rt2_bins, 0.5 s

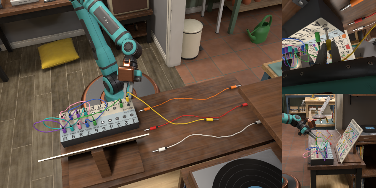R 421 136 903, 81 -8 -59, 10 100 0, 12. Camera 1148 280 1726, -67 -7 -74, -5 100 -6

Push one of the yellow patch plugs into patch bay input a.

0 128 128 112 128 128 128 254
